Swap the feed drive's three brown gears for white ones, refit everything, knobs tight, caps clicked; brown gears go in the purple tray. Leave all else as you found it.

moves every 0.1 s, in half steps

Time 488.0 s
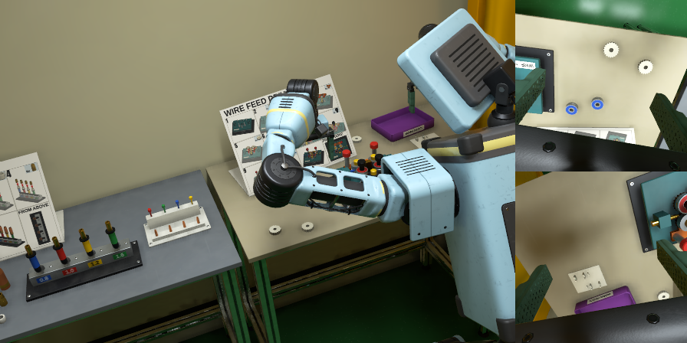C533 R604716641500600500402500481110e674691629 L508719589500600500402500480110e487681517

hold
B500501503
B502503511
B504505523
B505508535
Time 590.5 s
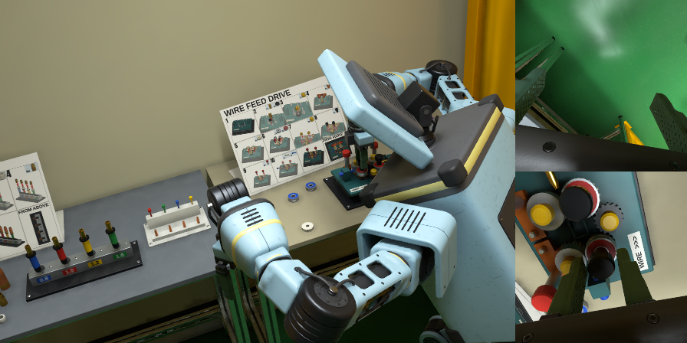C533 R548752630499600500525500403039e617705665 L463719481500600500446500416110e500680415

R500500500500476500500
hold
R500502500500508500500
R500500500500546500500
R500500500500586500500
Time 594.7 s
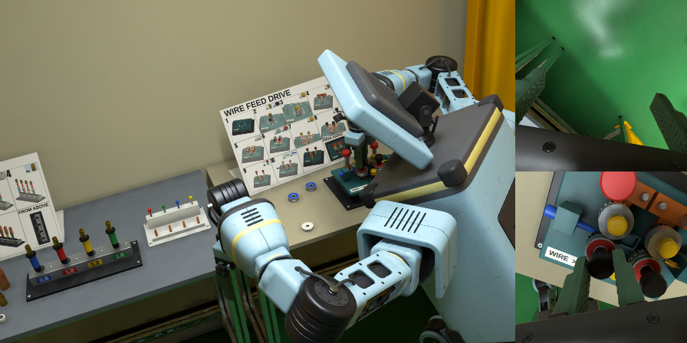C533 R548752630500600500550500587024e617701665 L463719481500600500446500416110e500680415

R500500500499392502500
R500500500500392500500
R500500500500390500500e498500499
R500500500500390500500
R500500500497392500500
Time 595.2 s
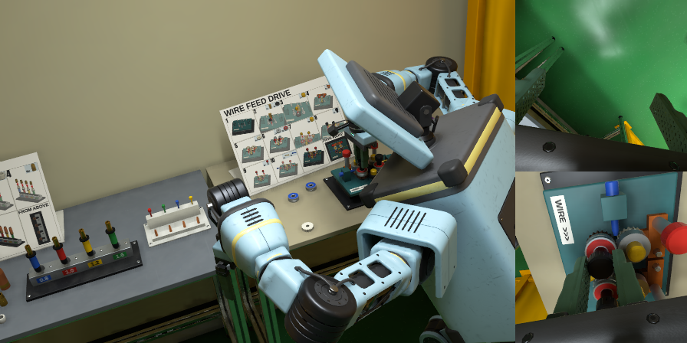C533 R548752630500600501452499588024e617702665 L463719481500600500446500416110e500679415

R500500500498392499500e500504500
R500500500500392500500
R500500500498390499500
R500500500498390499500e499502502
R500500500500392500500
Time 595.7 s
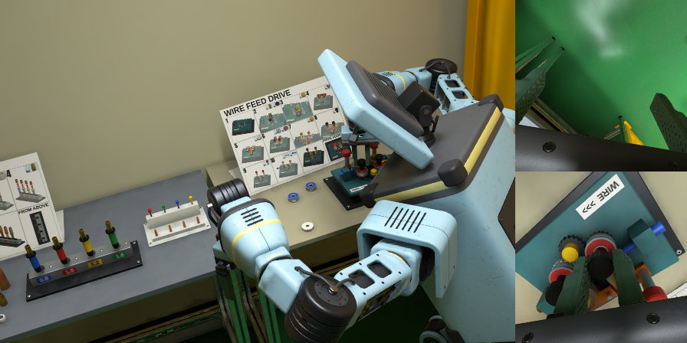C533 R548752630499600501400499505024e617703665 L463720481501600500446500416110e500679415

R500500500498392499500
R500500500498390499500e499498502
R500500500500392500500
R500500500500392500500
R500500500500392500500
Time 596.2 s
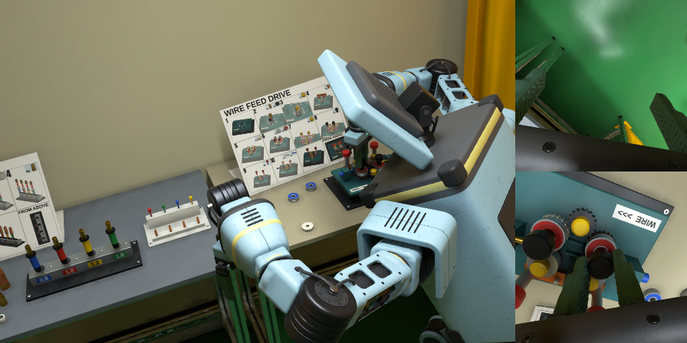C533 R548752630499600500443500418024e617704665 L463720481501600500446500416110e500680415

R500500500500390500500e496504499
R500500500500390500500
R500500500500398500515
R500500500500436500509e500496500
hold
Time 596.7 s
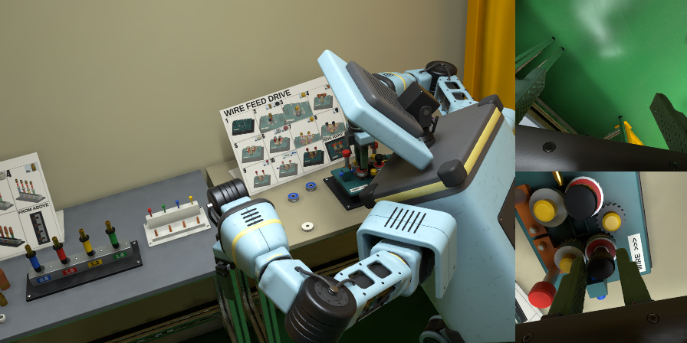C533 R548752630499600500528500404033e617705665 L463719481500600500446500416110e500680415

hold
R500500500500508500500
R500500500500546500500
R500500500500586500500
R500500500500604500500
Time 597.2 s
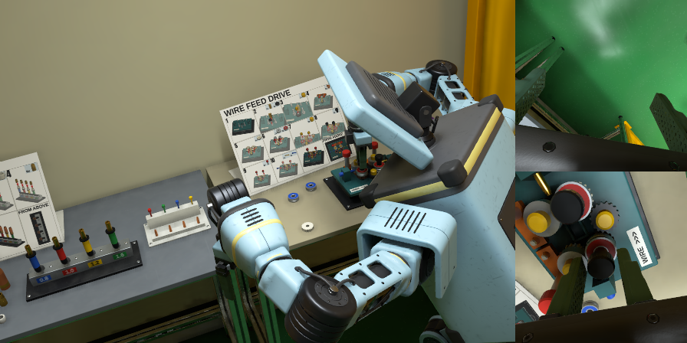C533 R548752630499600500496500400033e617705665 L463719481500600500446500416110e500680415

R500500500500608500500e498492499
R500500500500610500500
R500500500500610500500
R500500500500608500500
R500500500500608500500e500494500
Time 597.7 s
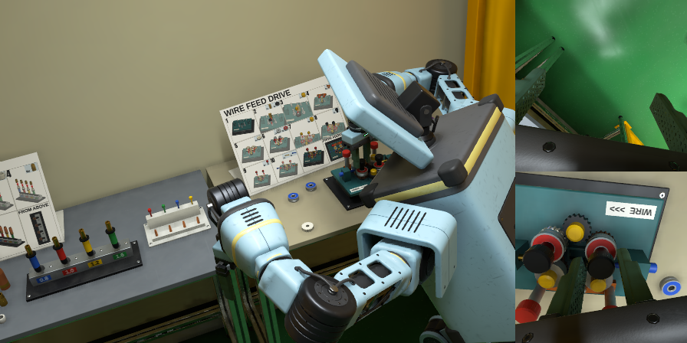C533 R548752630500600501413500451033e617704665 L463720481500600500446500416110e500679415

R500500500500608500500
R500500500500608500500
R500500500500608500500e500494500
R500500500500610500500 Le497506500
R500500500500610500500
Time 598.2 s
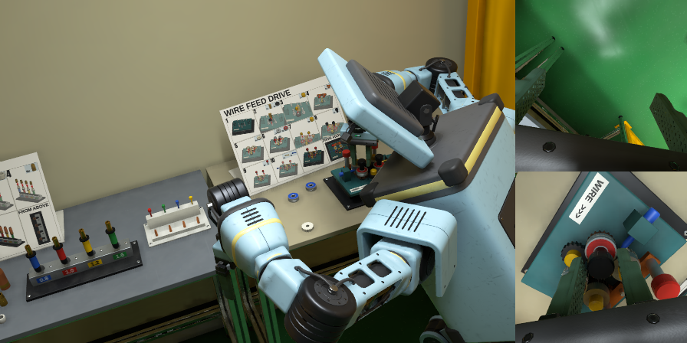C533 R548752630500600500412500548033e617703665 L463719481500600500446500416110e500680415

R500500500500608500500e501496498
R500498500500608500500
R500500500500608500500
R500502500500608500500e500494497
R500500500501610498500
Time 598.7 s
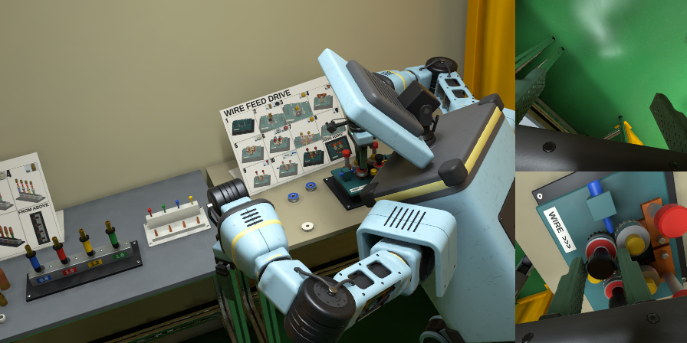C533 R548752630500600500495500600033e617702665 L463719481501600500446500416110e500680415

R500498500500610500500
R500500500500608500500e501496498
R500500500500608500500
R500500500500608500500
R500500500501608498500e500494500
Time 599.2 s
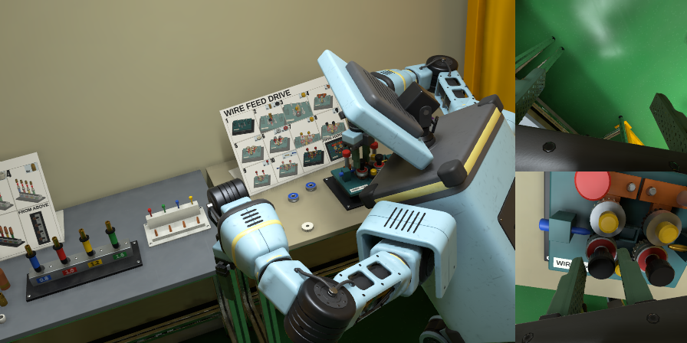C533 R548752630500600500583500556033e617701665 L463719481500600500446500416110e500680415

R500500500501602498500
R500500500500564500500
hold
hold
R500500500500500500467
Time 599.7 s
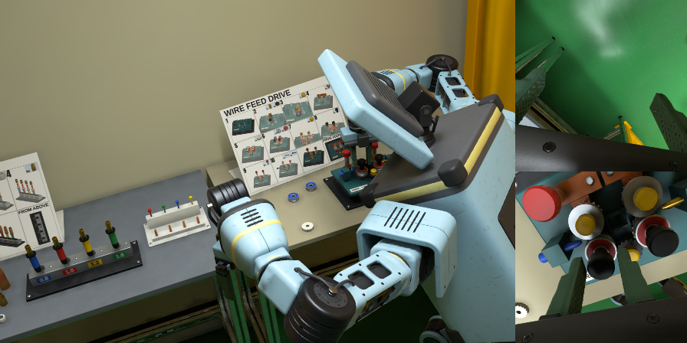C533 R548752630500600500599500511033e617700665 L463720481500600500446500416110e500680415

hold
hold
hold
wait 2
R500500500500454500500
R500500500500410500500e500498500
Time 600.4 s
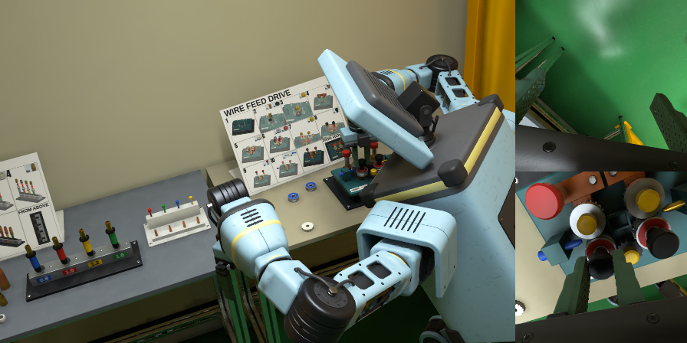C533 R548752630500600500597500524024e617701665 L463719481500600500446500416110e500680415

R500500500500392500500
R500500500500392500500
R500498500500392500500
R500498500499392502500e503500500
R500498500499390502500
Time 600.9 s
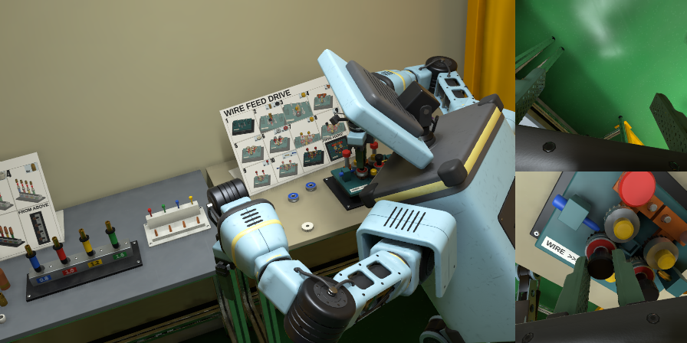C533 R548752630500600500531500595024e617701665 L463719481500600500446500416110e500680415

R500498500500390500500
R500498500500392500500e500502500
R500498500499392502500
R500498500498392499500
R500498500498390499500e500502500
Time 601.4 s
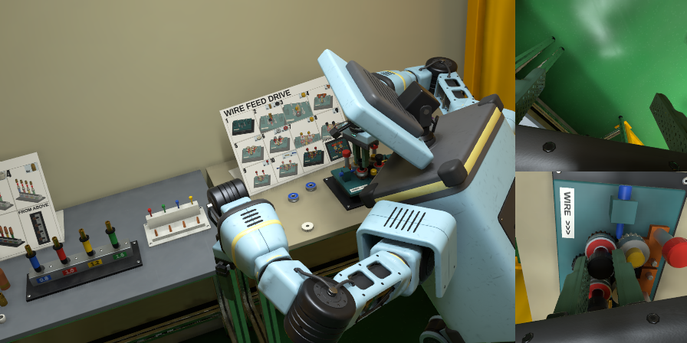C533 R548752630500600501435499576024e616703665 L463720481501600500446500416110e500680415

R500498500497390500500
R500498500498392499500
R500498500498392499500e499504502
R500498500498390499500
R500498500498392499500e499498502
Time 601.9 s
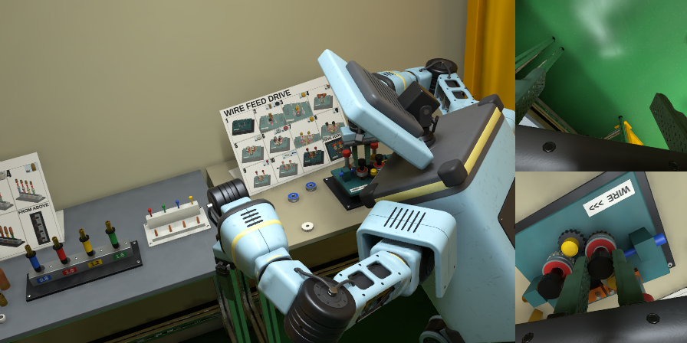C533 R548752630499600501401500485024e617704665 L463720481501600500446500416110e500680415

R500498500498392499500
R500498500500390500500
R500498500500390500500
R500498500500392500500e500498500
R500498500500392500500
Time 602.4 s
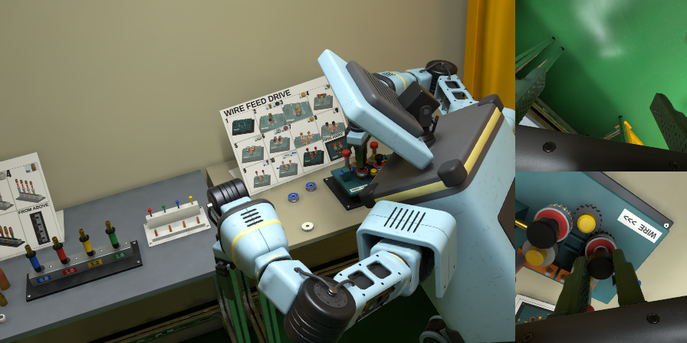C533 R549752630499600500461500408024e617704665 L463719481500600500446500416110e500680415

R500498500500392500500
R500498500500398500515
R500498500500436500509
hold
R500502500500496500500
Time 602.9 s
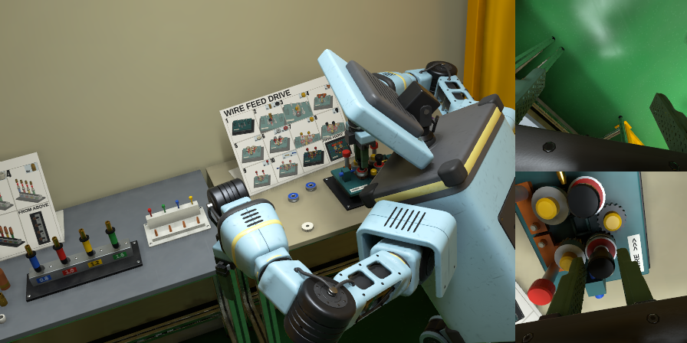C533 R548751630499600500529500404033e617706665 L463719481500600500446500416110e500680415

R500502500500506500500e498492499
R500500500500546500500e497488497
R500498500500586500500
R500500500500604500500
R500502500500606500500
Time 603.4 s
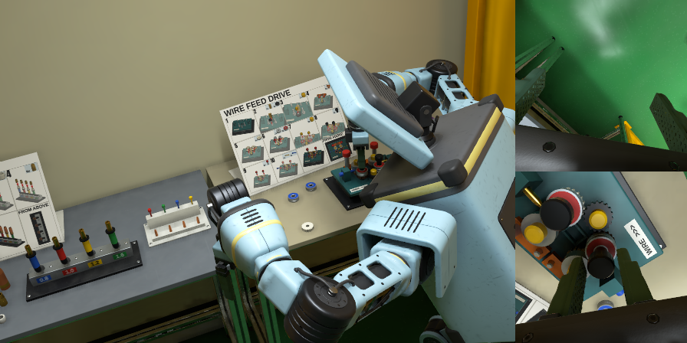C533 R548751630499600500477500403033e617704665 L463719481500600500446500416110e500680415

R500500500500608500500e500494500
R500500500500608500500
R500500500500608500500
R500500500500606500500e499494502
R500500500500606500500
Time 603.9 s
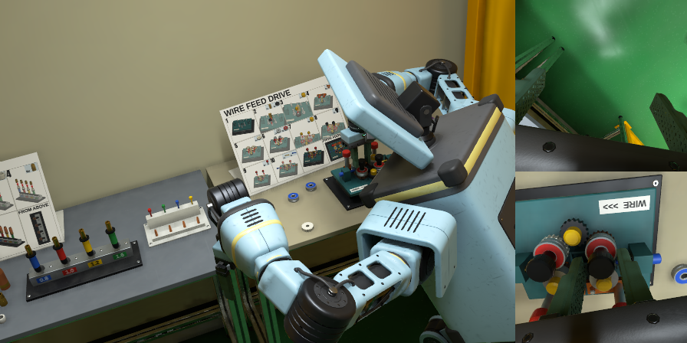C533 R548752630500600501405500467033e617703665 L463720481500600500446500416110e500680415

R500500500500608500500
R500500500500608500500
R500500500500608500500e501492498 Le499500502
R500500500500608500500
R500500500500608500500
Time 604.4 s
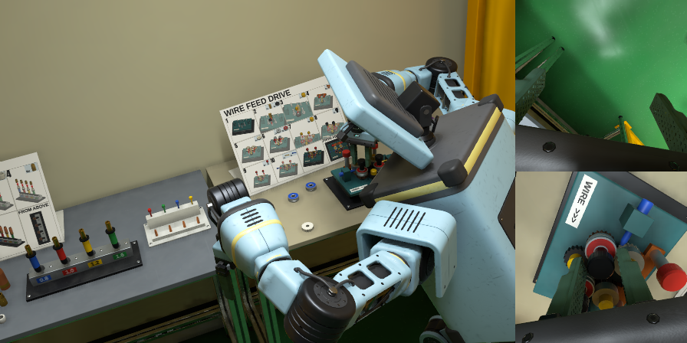C533 R548752630500600501422500563033e617702665 L463719481500600500446500416110e500680415

R500500500500606500500
R500500500500606500500e501492498
R500500500500608500500
R500498500500608500500
R500500500500608500500e501494498
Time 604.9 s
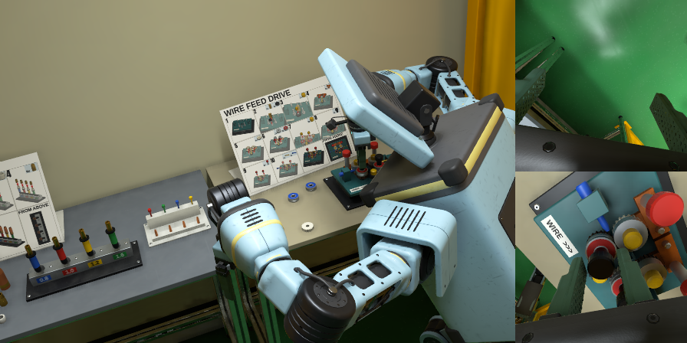C533 R548752630500600500512500599033e617702665 L463720481501600500446500416110e500680415

R500500500501608498500
R501500498501608498500
R500500500500606500500
R500500500500606500500e501494498
R500500500500608500500
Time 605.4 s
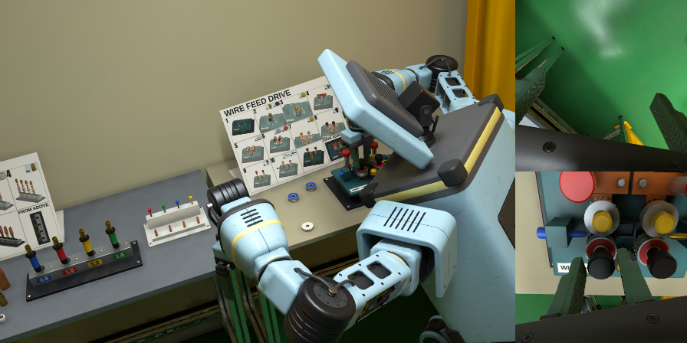C533 R548752630500600500590500543033e617700665 L463720481500600500446500416110e500680415

R500500500500608500500
R500500500500600500500e501492498
R500500500501562498500
R500500500501522498500
R500500500500504500500
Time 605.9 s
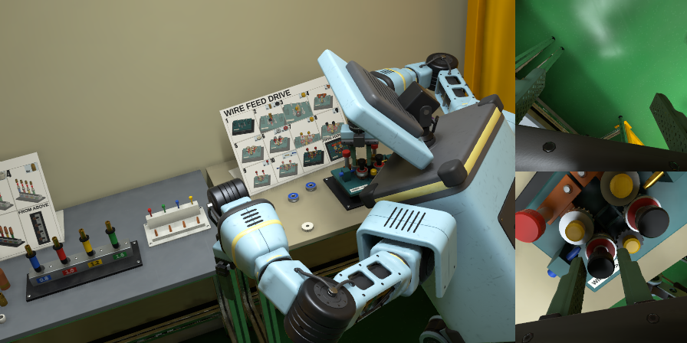C533 R548752630500600500597500476033e617699664 L463719481500600500446500416110e500680415

R500500500500500500467
hold
hold
hold
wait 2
R500500500500454500500
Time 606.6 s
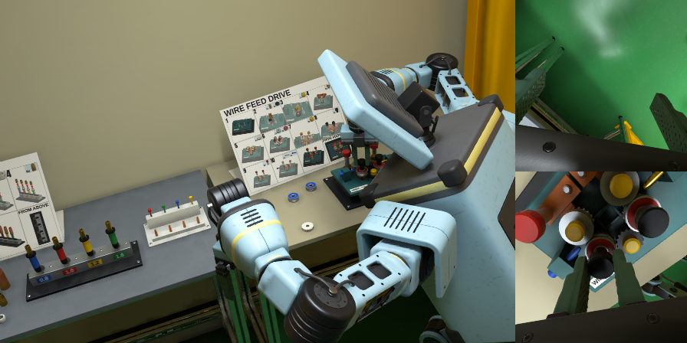C533 R548751630500600500597500476024e617699664 L463719481500600500446500416110e500680415

R500500500499410502500
R500500500499392502500
R500500500500392500500e500498500
R500498500500392500500
R500498500499392502500
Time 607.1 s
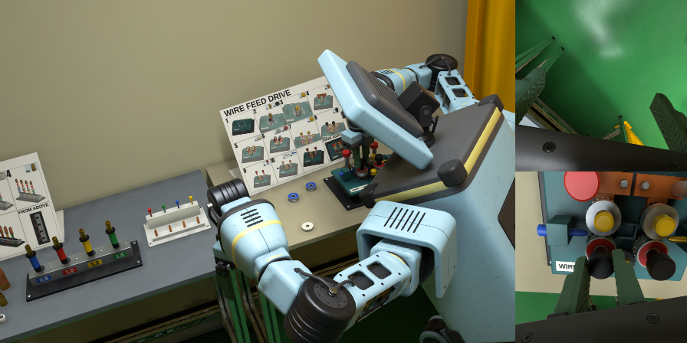C533 R548751630500600500576499564024e617700664 L463719481500600500446500416110e500680415

R500498500499390502500
R500498500500390500500e500500500
R500498500497392500500
R500498500497392500500
R500498500500392500500
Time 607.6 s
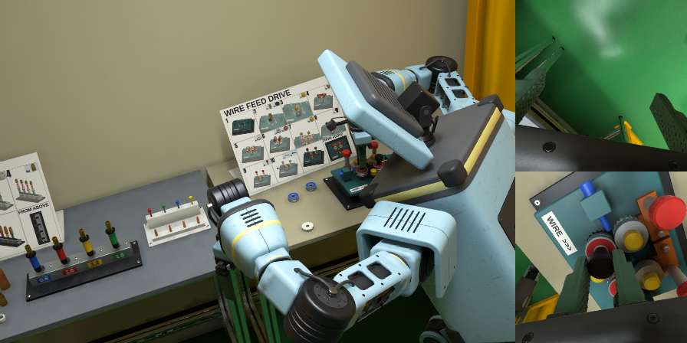C533 R548751630500600501485499599024e617702665 L463720481501600500446500416110e500680415

R500498500500392500500e500502500
R500498500498390499500
R500496500498390499500
R500496500498392499500e501500498
R500496500498392499500
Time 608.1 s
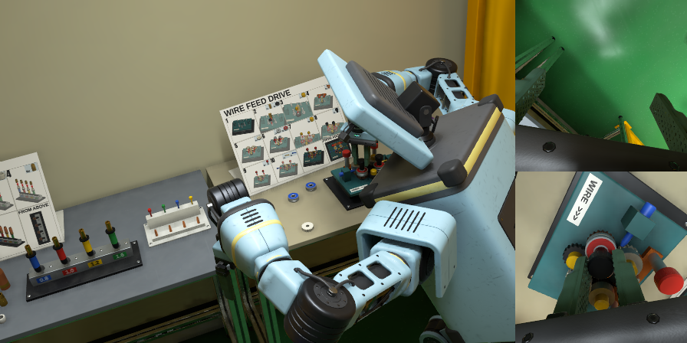C533 R548751630500600501408499539024e617703665 L463720481501600500446500416110e500680415

R500496500498390499500
R500496500498390499500e499502502
R500496500498392499500
R500496500498392499500
R500496500500392500500e496496499
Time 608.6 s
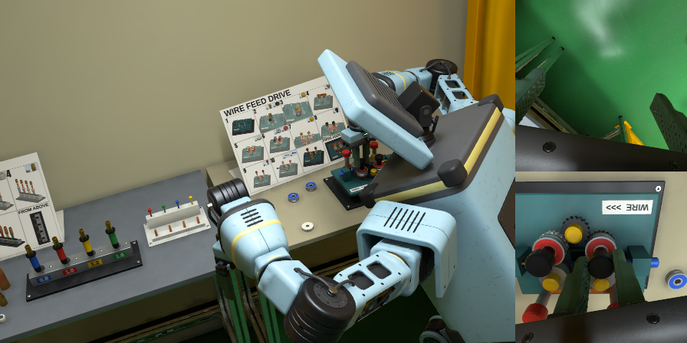C533 R548751630499600500419500442024e617704665 L463719481500600500446500416110e500680415

R500496500500392500500
R500494500500390500500
R500498500500398500500
R500502500500436500500
hold
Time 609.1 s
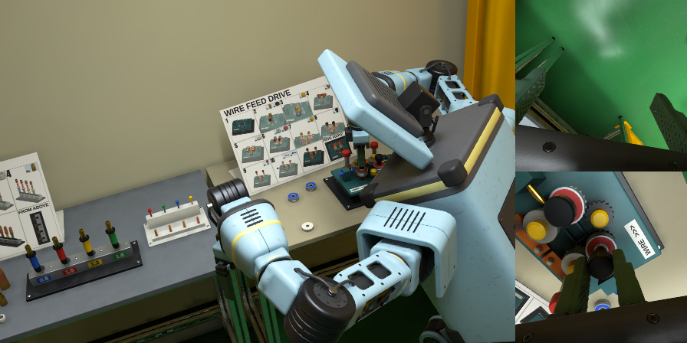C533 R548751630499600500493500400024e617705665 L463720481500600500446500416110e500680415

hold
hold
R500484500
R495472496500502500500
R475474480501508498500e463480498
